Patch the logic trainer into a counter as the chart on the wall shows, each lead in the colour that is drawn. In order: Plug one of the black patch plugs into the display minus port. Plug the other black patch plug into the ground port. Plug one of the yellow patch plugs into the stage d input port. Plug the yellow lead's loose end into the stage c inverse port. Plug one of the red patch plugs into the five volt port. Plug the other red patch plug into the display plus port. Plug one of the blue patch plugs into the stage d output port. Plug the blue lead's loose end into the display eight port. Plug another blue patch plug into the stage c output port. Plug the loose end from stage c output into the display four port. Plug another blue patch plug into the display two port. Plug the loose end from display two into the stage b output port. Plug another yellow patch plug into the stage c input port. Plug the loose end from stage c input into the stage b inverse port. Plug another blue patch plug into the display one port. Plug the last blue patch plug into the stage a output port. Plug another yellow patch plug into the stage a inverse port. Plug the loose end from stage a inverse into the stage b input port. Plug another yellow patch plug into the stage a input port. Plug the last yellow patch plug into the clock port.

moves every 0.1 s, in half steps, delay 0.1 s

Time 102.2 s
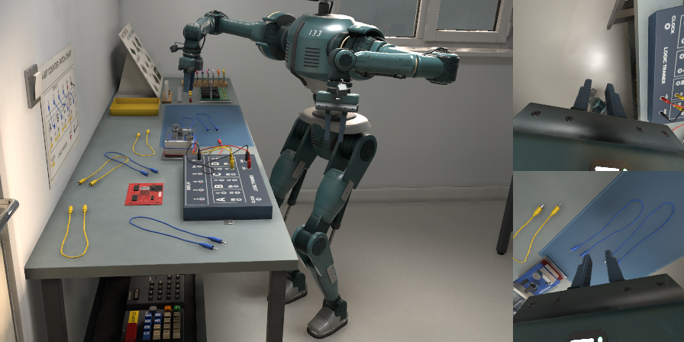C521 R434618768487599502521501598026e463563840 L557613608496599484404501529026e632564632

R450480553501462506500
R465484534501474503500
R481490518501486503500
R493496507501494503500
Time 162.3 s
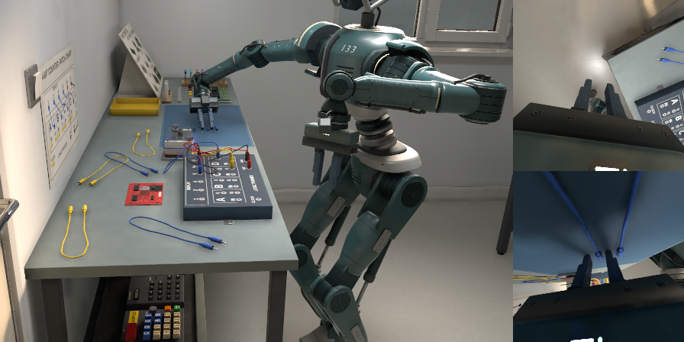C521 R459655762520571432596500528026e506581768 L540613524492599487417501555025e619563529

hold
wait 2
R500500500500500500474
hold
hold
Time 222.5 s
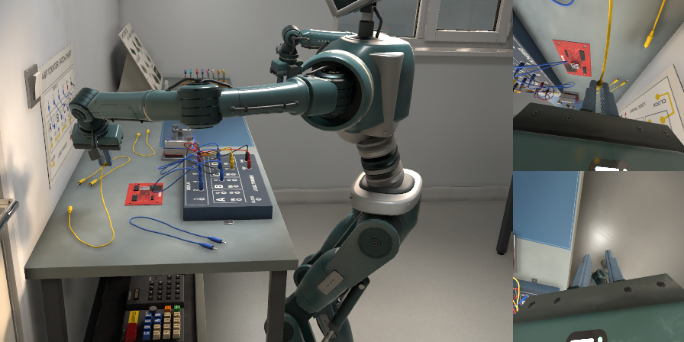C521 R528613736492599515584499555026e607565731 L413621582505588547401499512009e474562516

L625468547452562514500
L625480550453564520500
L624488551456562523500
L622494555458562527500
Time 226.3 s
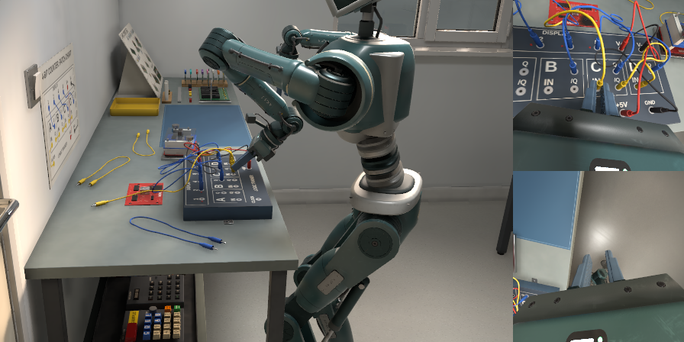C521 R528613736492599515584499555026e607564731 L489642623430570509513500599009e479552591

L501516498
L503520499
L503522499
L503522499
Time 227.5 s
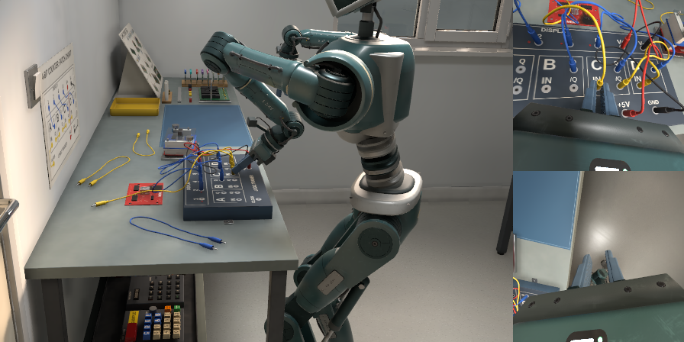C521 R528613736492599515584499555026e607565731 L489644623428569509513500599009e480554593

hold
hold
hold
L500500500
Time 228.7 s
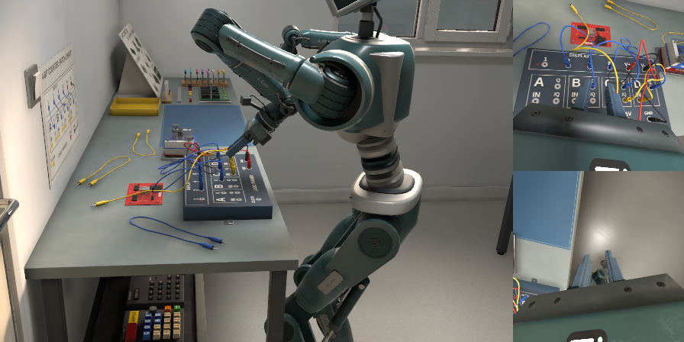C521 R528613736492599515584499555026e607565731 L477624604432573502503500600026e474536568

L404472398499478487500
L407474398500474486500
L412480394503466481500e524526316
L416484391505456474500e528570317
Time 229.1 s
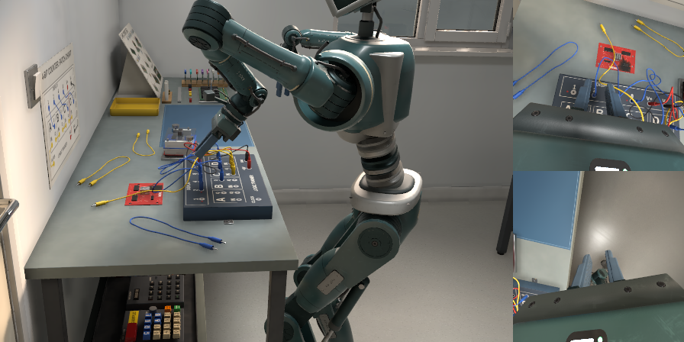C521 R528613736492599514584499555026e607564731 L460619586440580492486499599026e476533530

L428490385509446468500e538596338
L439494383512438464500e545592371
L460494375516436465500
L479494369518440469500
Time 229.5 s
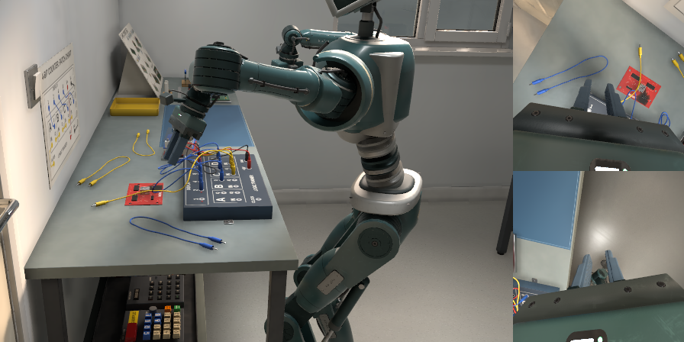C521 R528613736492599514584499555026e607564731 L447618561468593480447500585026e485551501

L505490366518450476500
L528490367516462484500
L538490381511474491500
L538490400506482494500
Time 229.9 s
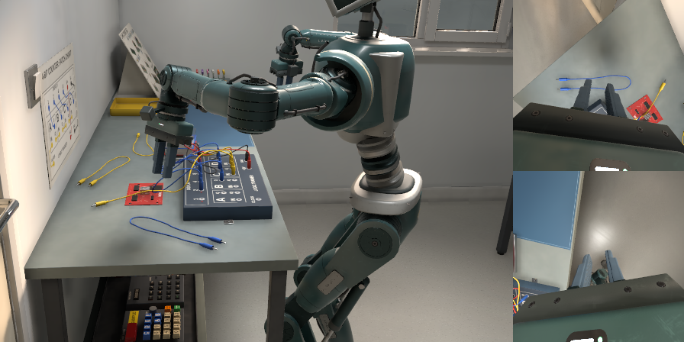C521 R528613736492599515584499555026e607564731 L452615531487598486424499564026e505563483

L528492430503488495500
L518496454
L508498477500496500500
L504498491
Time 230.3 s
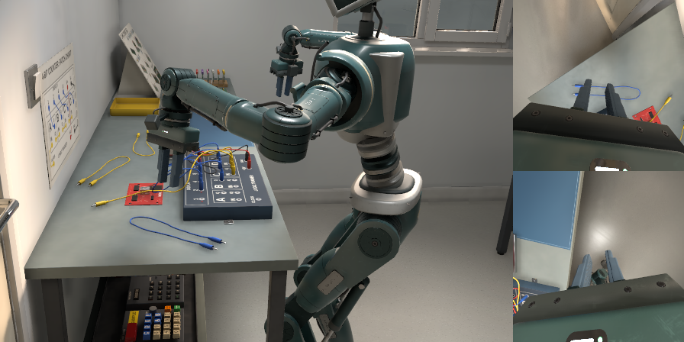C521 R528613736492599515584499555026e607564731 L455614523489599487421499561026e515570478

L501500498498500499500
hold
hold
B500499503
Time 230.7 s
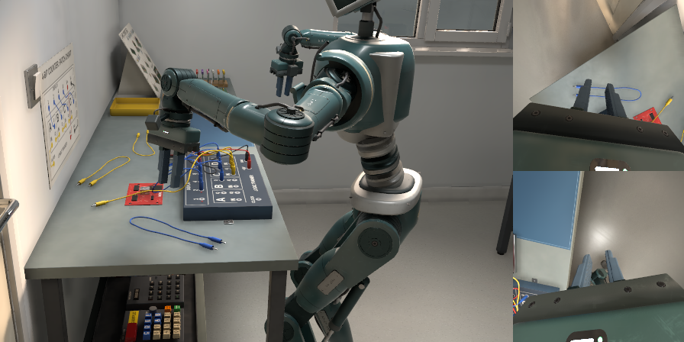C521 R528613736492599515584499555026e607564731 L456614522490599486421500561026e515570478

B500498510
B500496520
B500494530
B500492539
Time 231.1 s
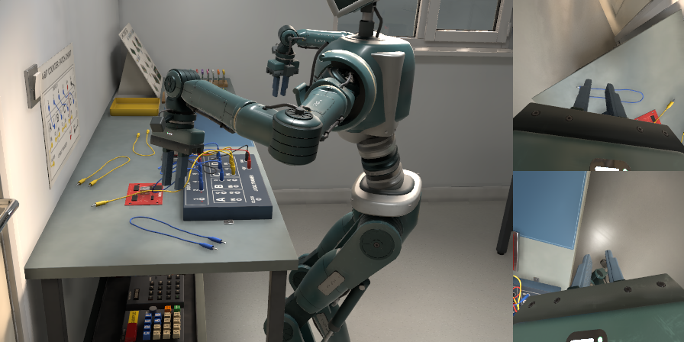C521 R521613735491599514581499559026e601564734 L460614518491599486418500557026e522570477

B500490547
B500488555
B501487562
B501485569
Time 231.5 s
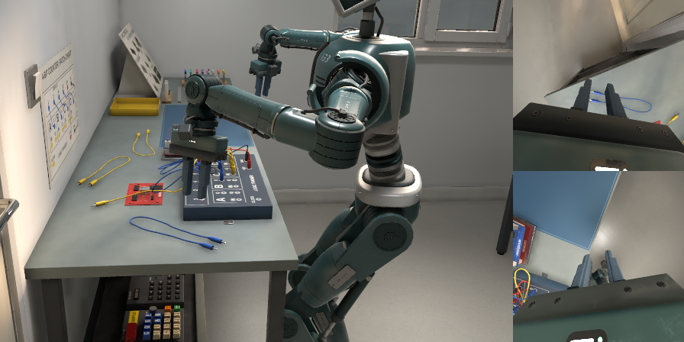C521 R503613729489599513571499571026e581564741 L476614505493598484410500543026e543570474

B501484574
B501483578
B501483581
B501483584
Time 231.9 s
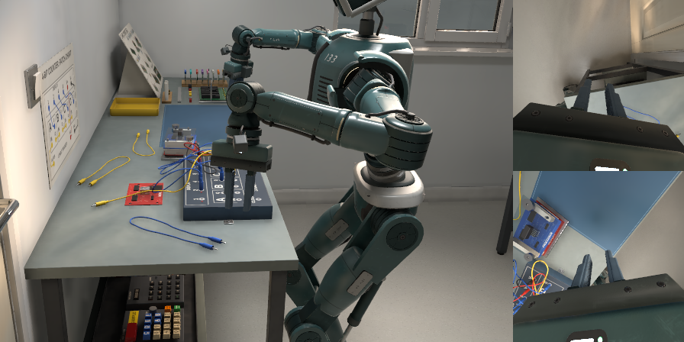C521 R478613716487599510553499585026e551564745 L501614492496599483403500522026e573570476

B501482585
B501482585
B501482583
B501483581
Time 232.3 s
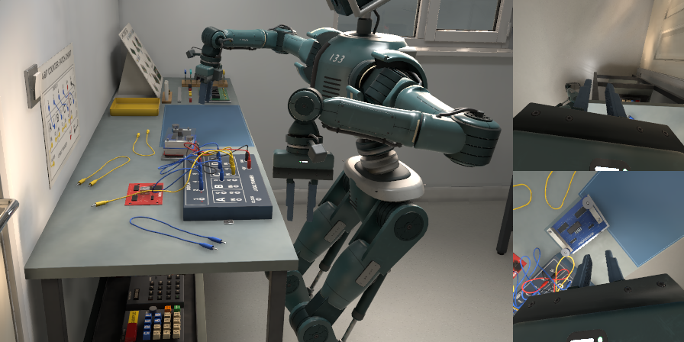C521 R454613695485599506531499595026e519564741 L531614484501599483400500498026e605570486

L500500500 B501484577
B501485573
B501486568
B500487562
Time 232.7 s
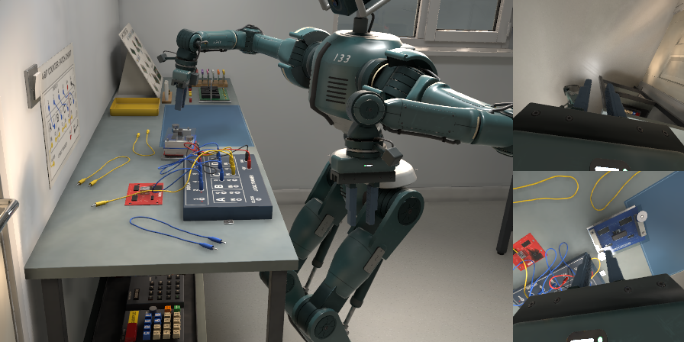C521 R438613673484599503510499599026e491564732 L559614483504599483403500476026e631570501

B500489554
B500490547
B500492538
B500494528
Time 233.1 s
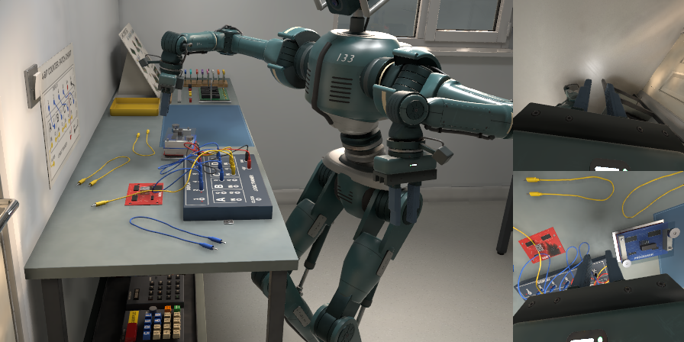C521 R430613657483599501496499600026e475564722 L577614486507599484407500463026e645570514

B500496519
B500498509
hold
hold
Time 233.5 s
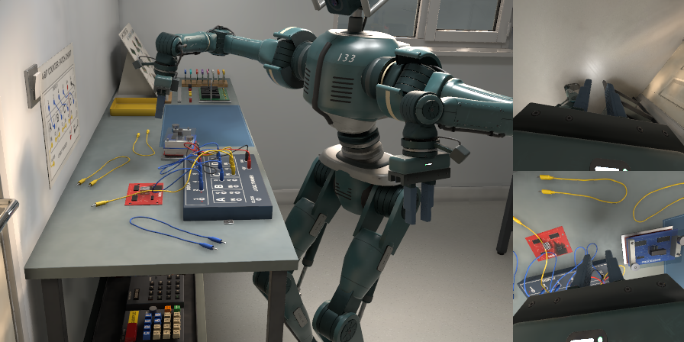C521 R429613653483599500492499600026e471564720 L581614487507598484408500460026e649570517

R498504492499510497500 B500500500
R495508482498522492500
R492516466497542483500
R489520452496558478500
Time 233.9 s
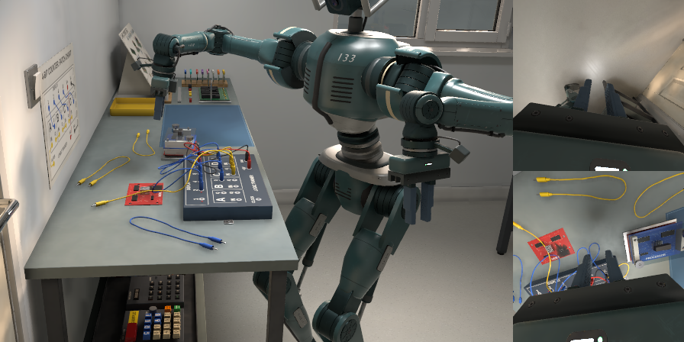C521 R428615649489599501508500600026e468563716 L581614487507598484409500460026e649570517

R487518441493568474500
R485512435492572473500
R484508430488574475500
R482506426484574477500e474494452
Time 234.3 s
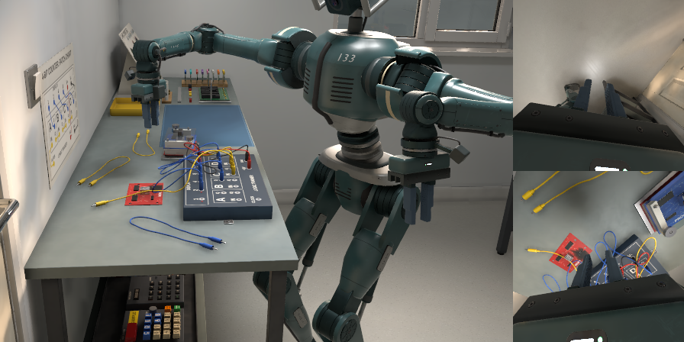C521 R425618636507600495556500583026e459561703 L581614487507598484409500460026e649570517

R480502425480574480500e481496461
R476500424478574483500e485500468
R474500423476574486500e492502480
R473500422474574488500
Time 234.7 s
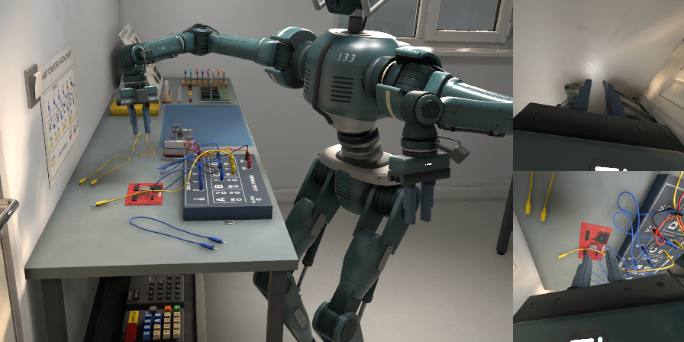C521 R420619620512596474590500543026e456561696 L581614487507598484409500460026e649570517

R473502422474574492500
R470504422473574497500
R466508425473574501500
R465516426473574504500
